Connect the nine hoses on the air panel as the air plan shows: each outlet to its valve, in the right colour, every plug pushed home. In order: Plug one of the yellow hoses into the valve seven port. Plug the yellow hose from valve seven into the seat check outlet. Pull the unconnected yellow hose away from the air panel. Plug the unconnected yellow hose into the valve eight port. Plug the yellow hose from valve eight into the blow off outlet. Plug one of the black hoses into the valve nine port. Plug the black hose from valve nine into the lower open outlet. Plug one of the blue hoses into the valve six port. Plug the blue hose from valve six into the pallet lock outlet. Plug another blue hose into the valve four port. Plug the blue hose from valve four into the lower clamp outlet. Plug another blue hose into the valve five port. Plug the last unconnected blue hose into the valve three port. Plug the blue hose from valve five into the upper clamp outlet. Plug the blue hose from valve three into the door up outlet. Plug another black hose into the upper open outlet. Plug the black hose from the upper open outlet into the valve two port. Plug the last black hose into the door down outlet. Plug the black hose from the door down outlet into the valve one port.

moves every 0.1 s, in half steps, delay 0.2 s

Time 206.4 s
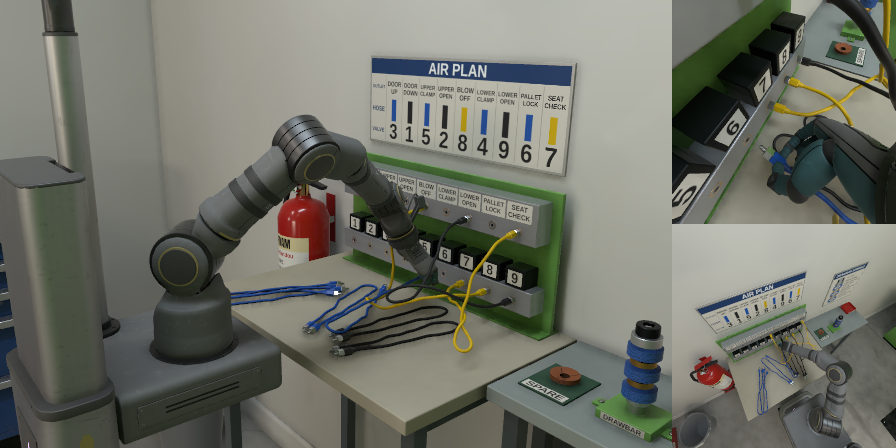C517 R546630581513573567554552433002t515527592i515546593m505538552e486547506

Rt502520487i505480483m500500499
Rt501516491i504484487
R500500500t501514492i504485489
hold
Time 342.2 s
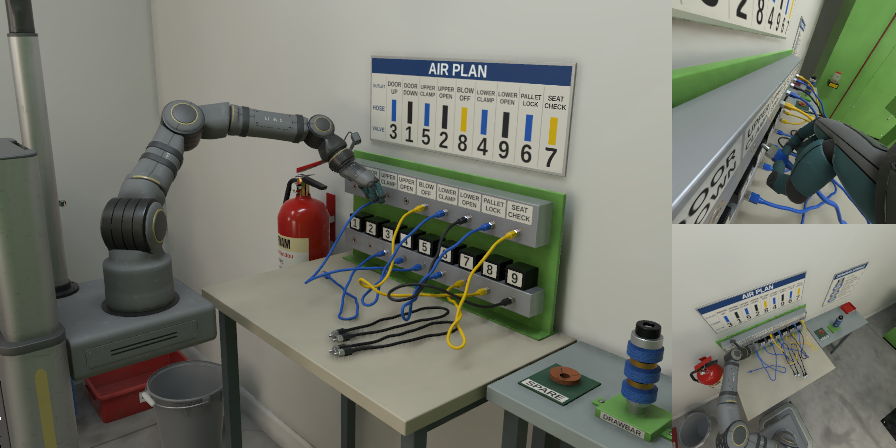C517 R521597618541588524550500413002t516528590i516548591m506538552e415550599

Rm500500501
hold
hold
R502500499498492505500
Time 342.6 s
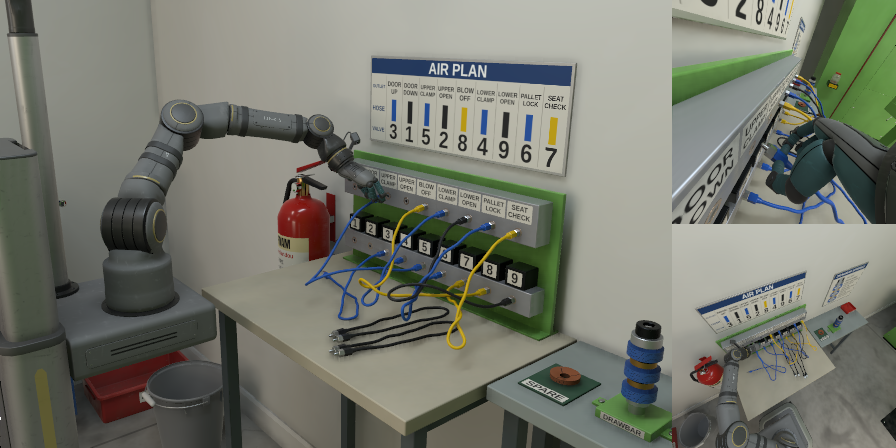C517 R521597618540588523550500413003t517528590i517548592m506538552e414550599

R501502497493482509500
R501502497489476515500
R501502497489476515500
R501500497494482511500
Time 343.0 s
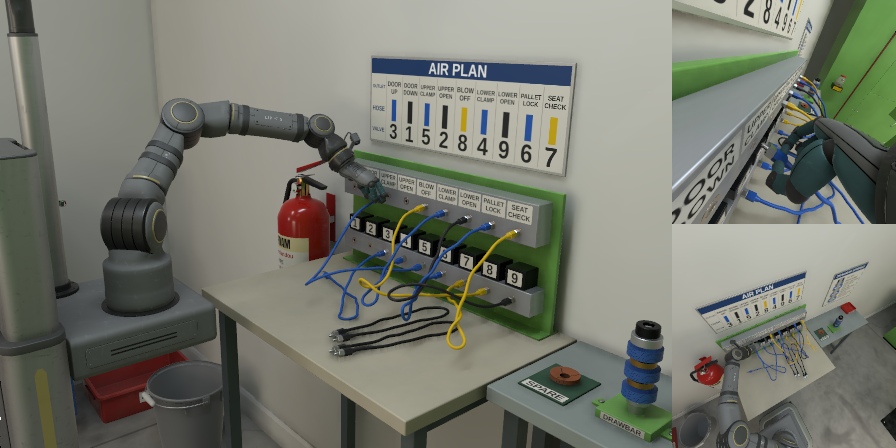C517 R521598617536590523556500417003t517528590i517547592m506538552e415549598

hold
hold
hold
hold
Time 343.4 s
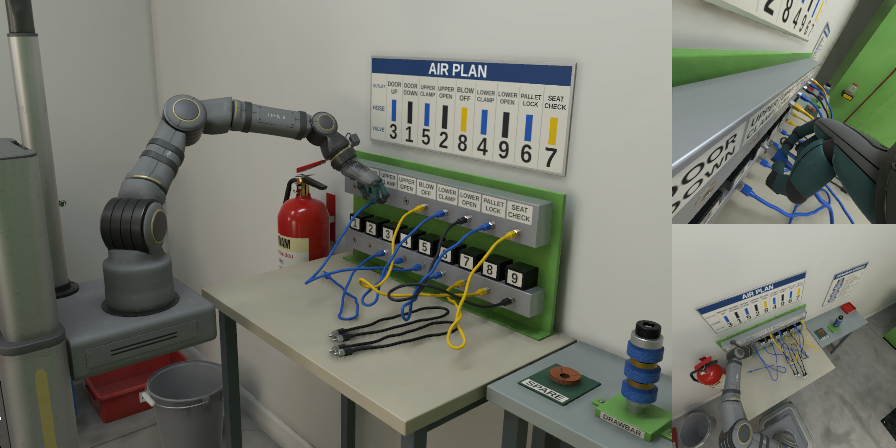C517 R521598617528593523564500423003t517528590i517547592m506538552e417547596

R505502502
R510504502
R512504504
R510500504
R506498504
R506498504
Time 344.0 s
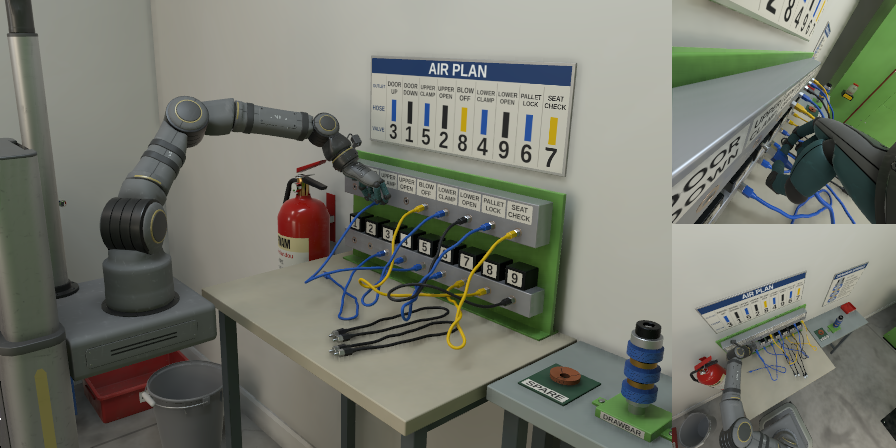C517 R522598618528593523564500423003t517528590i517547592m506538552e418548596

R506500504
hold
R505498502501500497500t502512494i501487491
R503494503t503515492i502485489
